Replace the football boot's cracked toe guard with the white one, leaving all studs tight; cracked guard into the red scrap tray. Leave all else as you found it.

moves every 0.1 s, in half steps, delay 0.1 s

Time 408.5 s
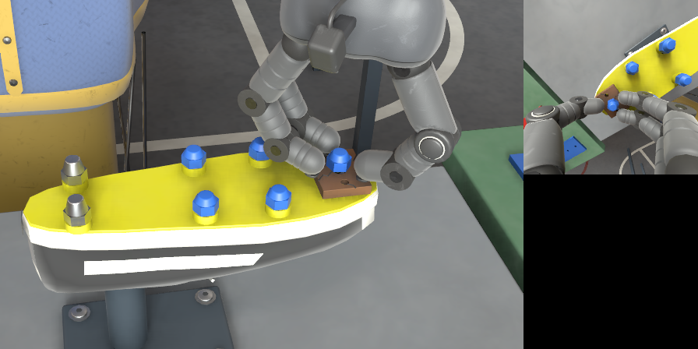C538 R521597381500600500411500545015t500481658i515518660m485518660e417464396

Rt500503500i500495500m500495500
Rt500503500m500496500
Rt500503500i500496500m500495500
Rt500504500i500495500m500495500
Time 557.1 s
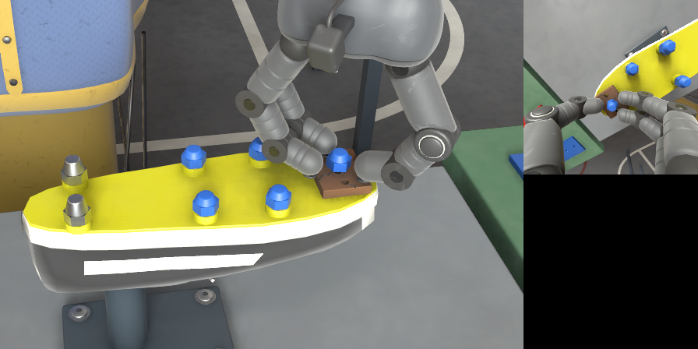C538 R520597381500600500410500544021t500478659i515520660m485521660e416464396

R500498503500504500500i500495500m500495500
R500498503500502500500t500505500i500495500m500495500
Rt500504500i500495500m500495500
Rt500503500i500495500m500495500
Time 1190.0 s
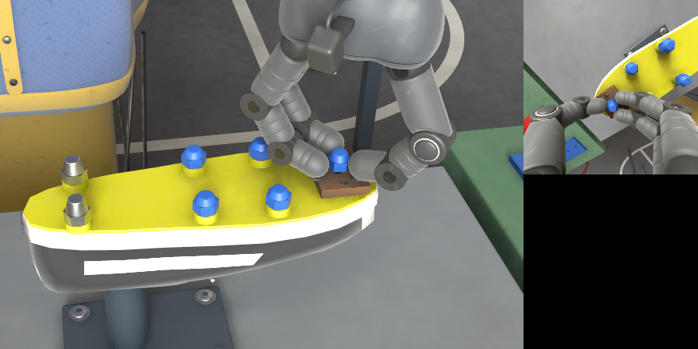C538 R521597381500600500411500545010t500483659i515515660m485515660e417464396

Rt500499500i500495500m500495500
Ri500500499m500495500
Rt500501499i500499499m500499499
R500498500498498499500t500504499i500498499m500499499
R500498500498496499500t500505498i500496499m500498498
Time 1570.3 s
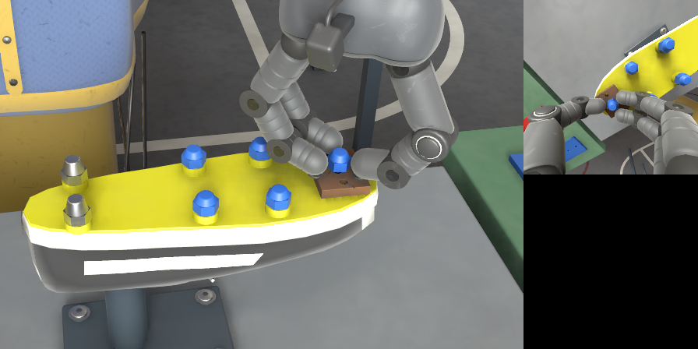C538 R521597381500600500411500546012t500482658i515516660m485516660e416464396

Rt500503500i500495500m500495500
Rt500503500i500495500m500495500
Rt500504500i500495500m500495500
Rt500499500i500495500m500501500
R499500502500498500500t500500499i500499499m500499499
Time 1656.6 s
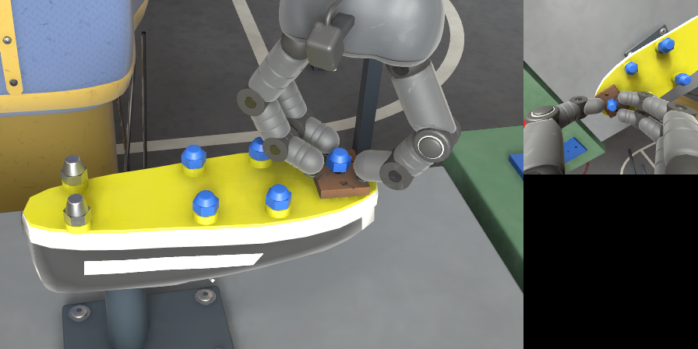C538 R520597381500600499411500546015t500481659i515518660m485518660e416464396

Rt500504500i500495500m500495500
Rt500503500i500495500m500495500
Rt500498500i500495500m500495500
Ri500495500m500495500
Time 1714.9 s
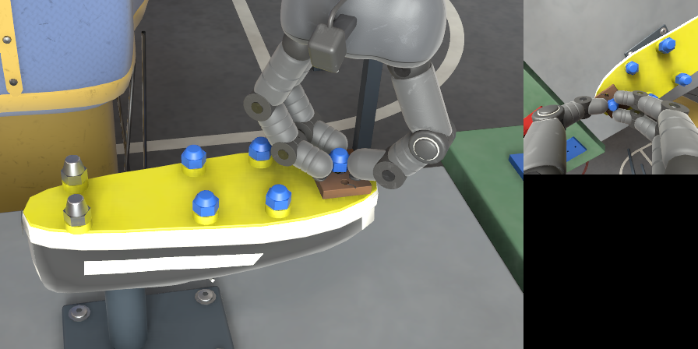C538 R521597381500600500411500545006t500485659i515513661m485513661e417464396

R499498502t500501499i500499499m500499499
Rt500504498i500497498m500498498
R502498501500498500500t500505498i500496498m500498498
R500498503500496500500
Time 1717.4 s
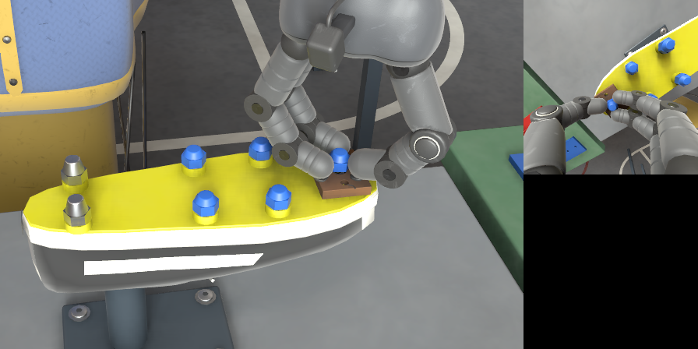C538 R520597381500600500411500545007t500482659i515512660m485510661e417464396

R502498501500498500500t500507497i500496498m500497497
R502498501500496500500t500504498i500497498m500497498
R500498503500496500500t500502499i500498499m500498499
R499496502t500500499i500499500m500499500
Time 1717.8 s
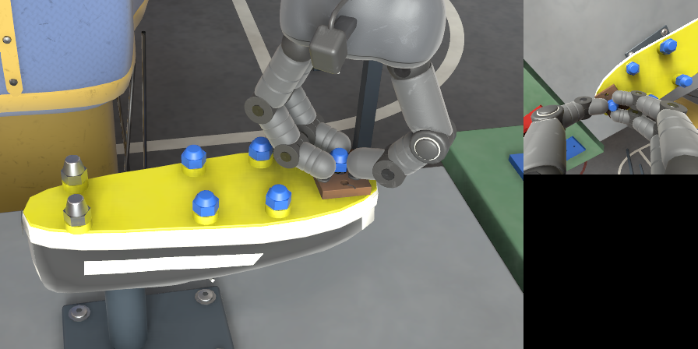C538 R521597381500600500410500543004t500485658i515511660m485511660e417464396

Rt500499500i500501500m500501500
Rt500497500i500503500m500502500
Rt500496500i500504500m500504500
Rt500495500i500505500m500505500
Rt500496500i500507500m500509500
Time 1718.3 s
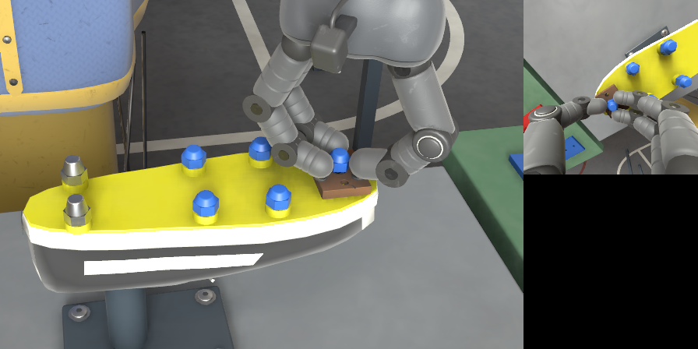C538 R521597381500600500410500543011t500481658i515514660m485514660e417464396

Rm500508499
Rm500504499
Rm500501500
hold
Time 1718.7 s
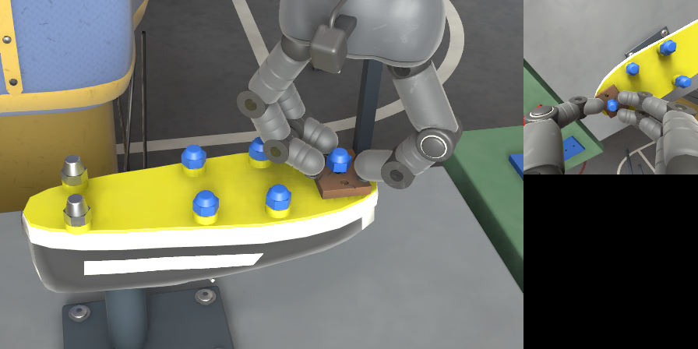C538 R521597381500600500410500543021t500478658i515521660m485521660e417464396

R500498503
R500498503500502500500
R500498503500504500500t500505500i500496500m500496500
R500498503500504500500i500495500m500495500
Rt500505500m500495500
Rt500503500i500495500m500495500
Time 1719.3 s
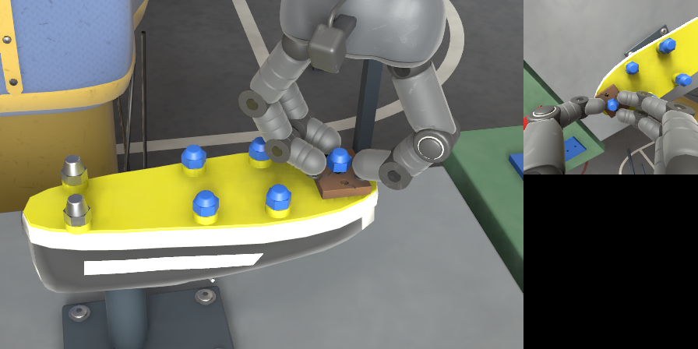C538 R521597381500600500411500545014t500481658i515518660m485518660e417464396

Rt500503500i500495500m500495500
Rt500503500i500495500m500495500
Rt500499500i500499500m500495500
Rt500498500i500501500m500495500
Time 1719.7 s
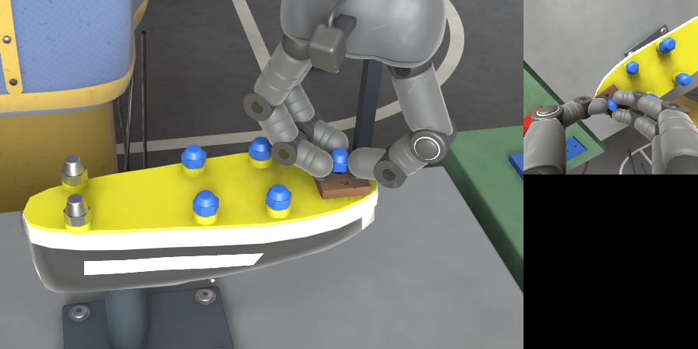C538 R521597381500600500411500545006t500485659i515513660m485512660e417464396

Rt500500499i500499500m500499500
R499498502500498500500t500503499i500497499m500499499
R499498502500496500500m500499498
Ri500498499
R500498503498498499500t500500499i500500499m500499500
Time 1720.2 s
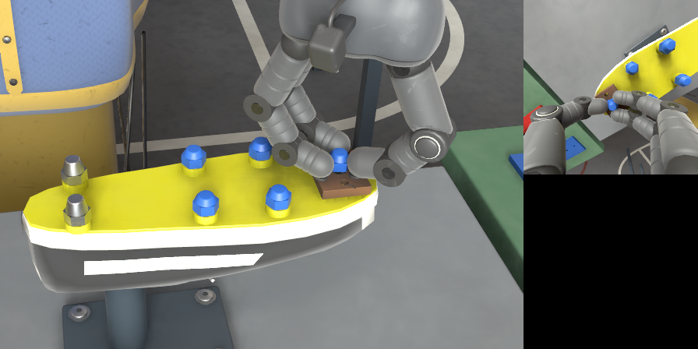C538 R521597381500600500410500543005t500484658i515512660m485511660e417464396

Rt500498500i500502500m500501501
Rt500497500i500503500m500502501
Rt500496500i500504500m500504500
Rt500495500i500505500m500505500
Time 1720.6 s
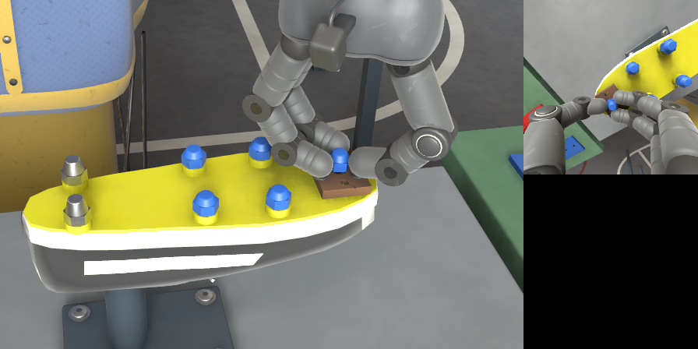C538 R521597381500600500410501543009t500482658i515514660m485512661e416464396

Ri500506500m500509499
hold
Rm500504500
hold
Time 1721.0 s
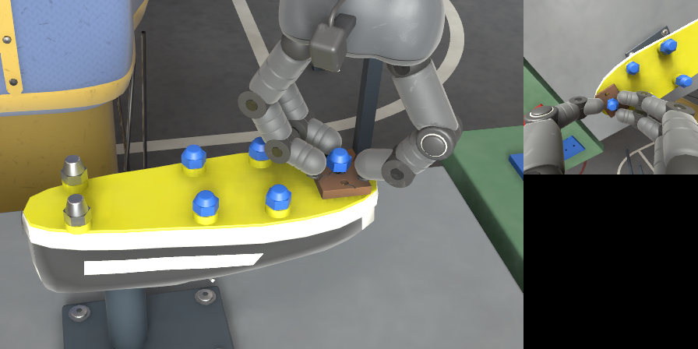C538 R521597381500600500410501543019t500478658i515520660m485519660e416464396

hold
R500498500500502500500
R500498500500506500500t500505501i500496500m500496500
Rt500506500i500495500m500495500
R499498502i500495500m500495500
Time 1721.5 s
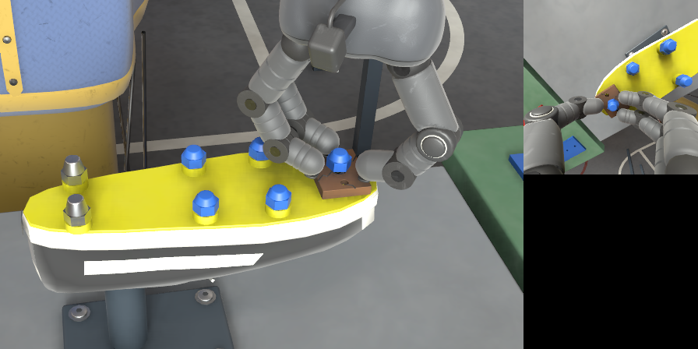C538 R521597381500600500410501544019t500479658i515520660m485520660e416464396

Rt500504500i500495500m500495500
Rt500503500i500495500m500495500
Rt500503500i500495500m500495500
Rt500498500i500495500m500494500
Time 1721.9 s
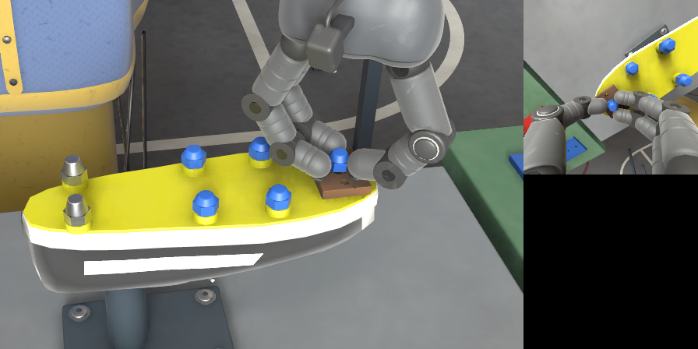C538 R521597380500600500411501545007t500484659i515514660m485514661e416464396

Ri500498500m500494499
Rt500501499m500498498
R502500501500498500500t500504498i500499499
R502500501500496500500t500506497i500497497m500497497
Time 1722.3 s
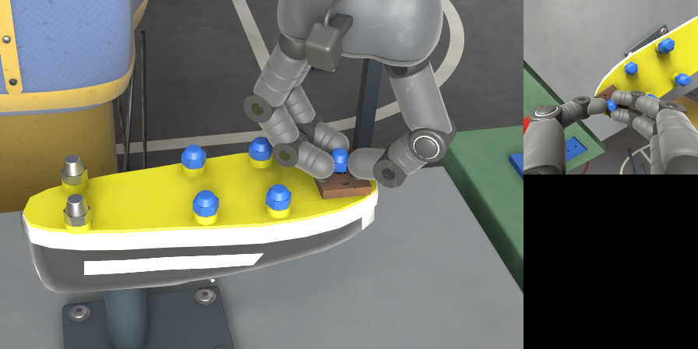C538 R520597381501600500411501545005t500483659i515511661m485511661e416464396

R500498503500496500500t500503498i500498498m500497498
Rt500500501i500499500m500499500
Rt500498501i500501501m500501501
Rt500496501i500503501m500502501
Rt500495500i500504500m500503500
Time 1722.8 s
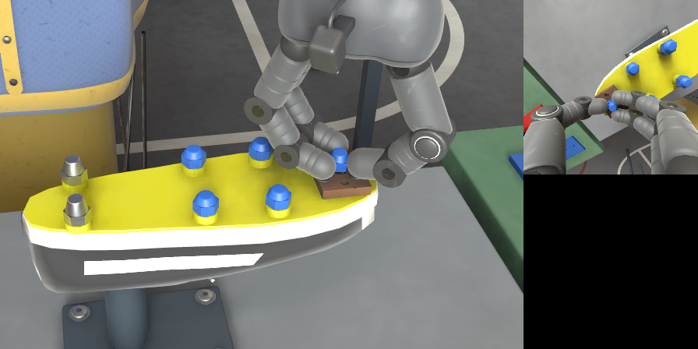C538 R521597381501600500410501543005t500484659i515511660m485512661e416464396

Rt500495500i500505500m500505500
Rt500496500i500509500m500509500
Rt500498500i500507500m500507500
Ri500504500
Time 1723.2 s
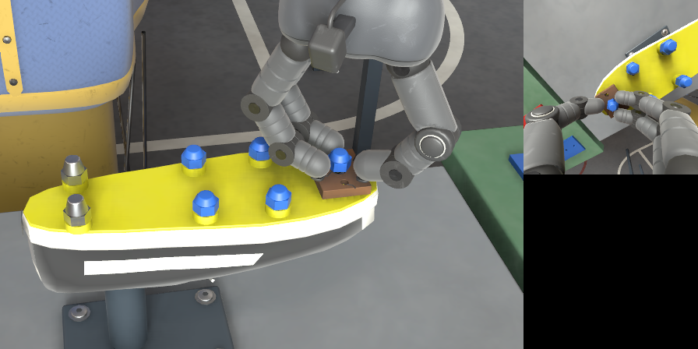C538 R521597381500600500410501543016t500479659i515517660m485517661e416464396

Rm500501500
hold
hold
R499498502500502500500
R500498500500504500500t500505500i500495500m500495500
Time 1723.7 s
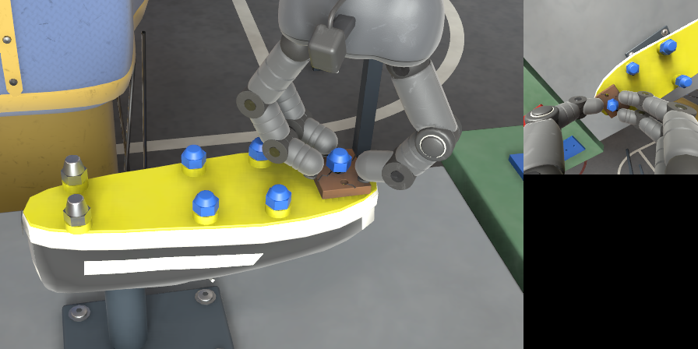C538 R521597381500600500410500543021t500478659i515521660m485521661e416464396

R500498500500504500500t500506500m500494500
Ri500495500
Rt500504500i500494500m500494500
Rt500503500i500495500m500494500
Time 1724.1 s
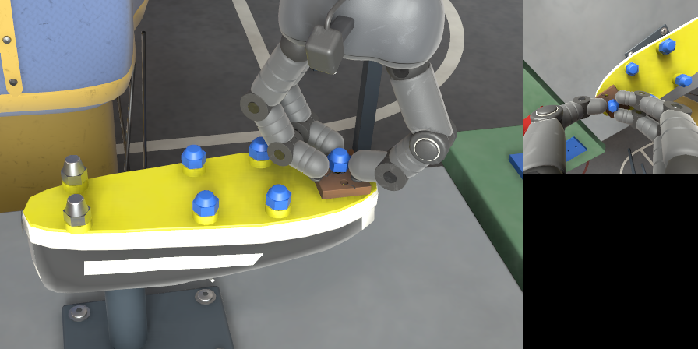C538 R521597380500600500411500545010t500483659i515516660m485516661e416464395

Rt500503500i500494500m500494500
Rt500498499i500494499m500494499
Rt500500499i500499499m500498499
Rt500502498i500499499m500497498
R502498501499498502500t500505497i500499498m500497497
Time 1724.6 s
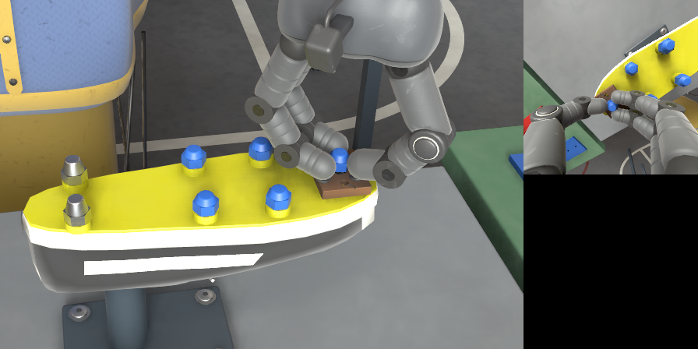C538 R520597381500600500411500545005t500483659i515510661m485512661e416464395

R500498503499496502500t500506497i500497498m500496497
R500498503500496500500t500504498i500498499m500497498
Rt500501500i500499500m500499500
Rt500498501i500501501m500501501
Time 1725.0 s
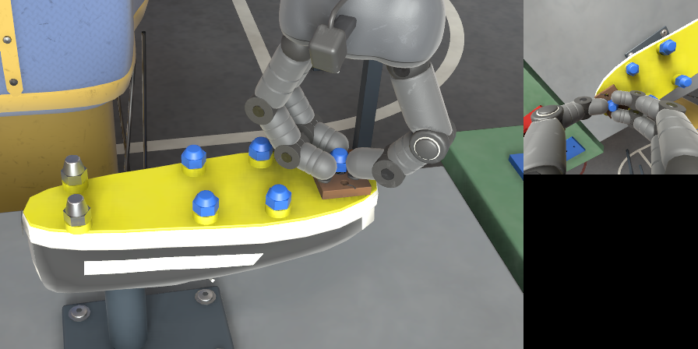C538 R521597380500600500410500543004t500485658i515510660m485512660e417464396

Rt500497500i500503500m500502500
Rt500496500i500504500m500504500
Rt500495500i500505500m500505500
Rt500495500i500509500m500508500
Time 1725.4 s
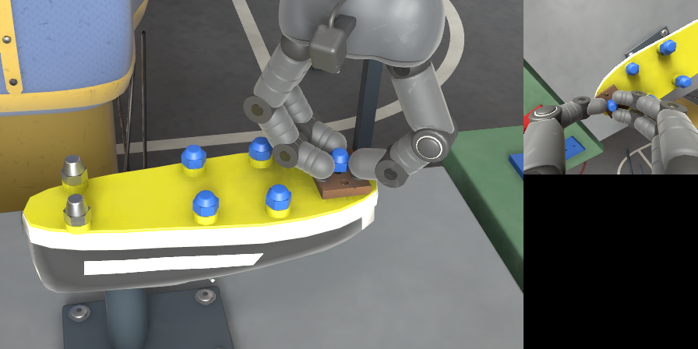C538 R521597381500600500410500543010t500481658i515513660m485515661e416464396

Rt500497500i500507500m500508499
Rt500499500m500505499
Rm500501500
Rm500499500
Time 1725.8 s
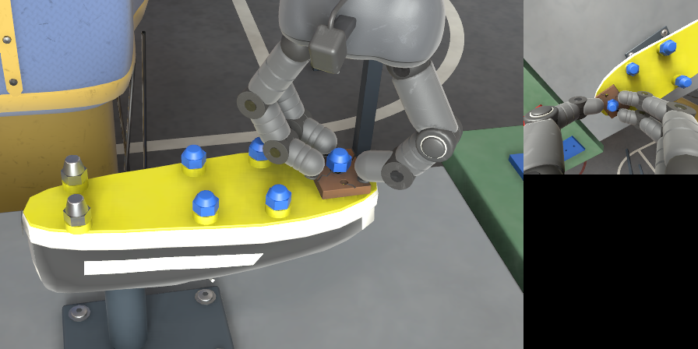C538 R521597380500600500410500543021t500478658i515521660m485522660e416464396

Rm500498500
R500498503500502500500e502500504
R500498503500504500500t500504500i500496500m500496500e503500502
R500498503500504500500t500505500i500495500m500495500
Ri500495500m500495500
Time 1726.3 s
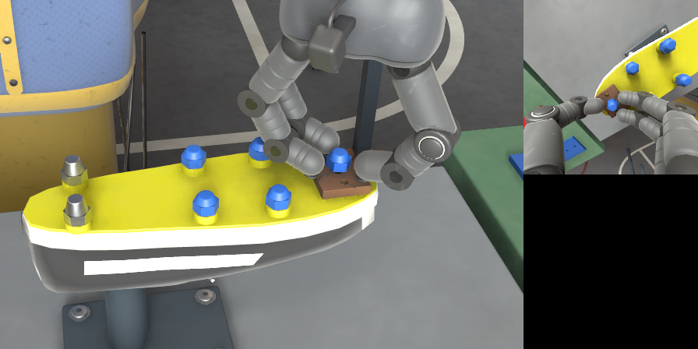C538 R521597381500600500410500545017t500480658i515519660m485519660e417464397

R499498502t500503500i500495500m500495500
Rt500503500i500495500m500495500
Rt500503500i500495500m500495500
Rt500501500i500495500m500495500
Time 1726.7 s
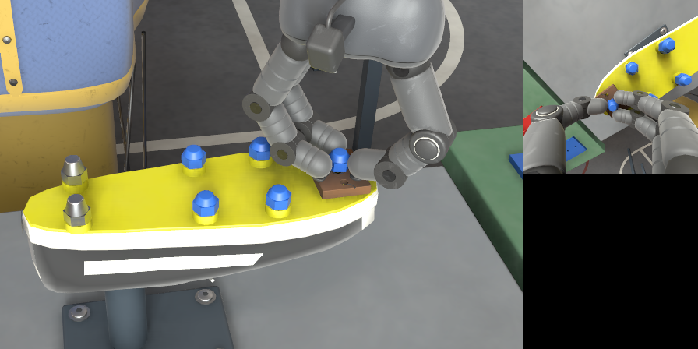C538 R521597381500600500411500545006t500484659i515512661m485512660e417464396

Rt500498500i500499500m500495500
Rt500500499i500499499m500498499
R500498500500498500500t500503499i500498499
R500498500500496500500t500505498i500497498m500498498
R502498501500496500500t500503499i500498499m500498499
Rt500500499i500499500m500499500
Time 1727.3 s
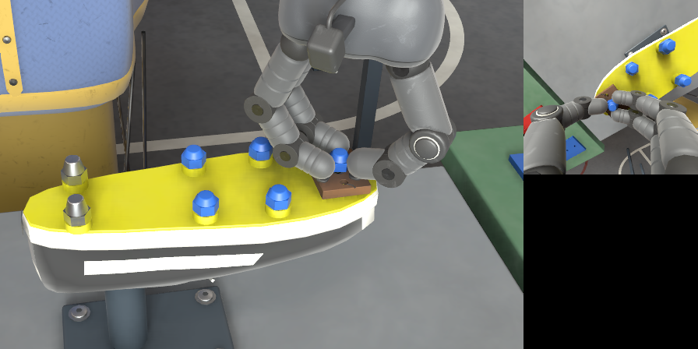C538 R521597381500600500410500544004t500485659i515511660m485511660e417463396

R499498502t500498500i500501500m500501500
Rt500496500i500503500m500502500
Rt500495500i500504500m500503500
Rt500495500i500505500m500505500
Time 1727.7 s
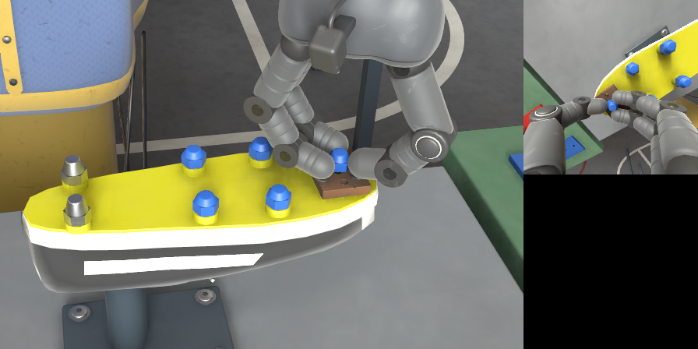C538 R521597381500600500410500543007t500483658i515512660m485512661e417463396

Rt500496500i500508500m500510500
Rt500498500i500506500m500509499
Rm500505500
Rm500501500
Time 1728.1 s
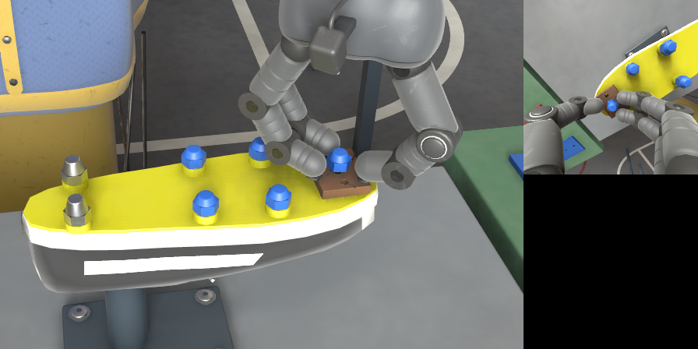C538 R521597380500600500410500543020t500478658i515519660m485521660e417463396

Rm500499500
Rt500501500
R500498503500502500500m500499500
R500498503500504500500t500504500i500495500m500496500
R500498503498504499500t500505500m500495500
Ri500494500m500495500
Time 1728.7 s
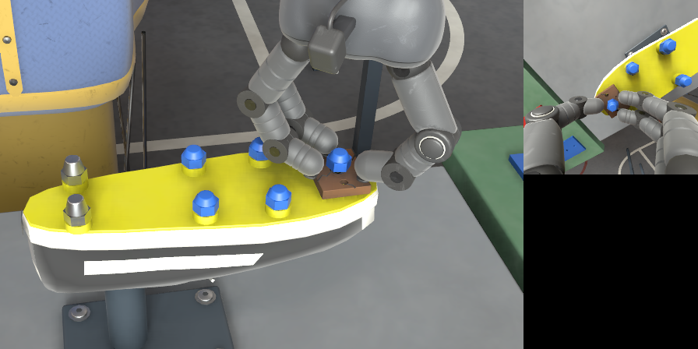C538 R521597381500600500410500545017t500480658i515519661m485520660e416464396

Rt500503500i500494500m500495500
Rt500503500i500495500m500495500
Rt500503500i500494500m500495500
Rt500501500i500499500m500495500
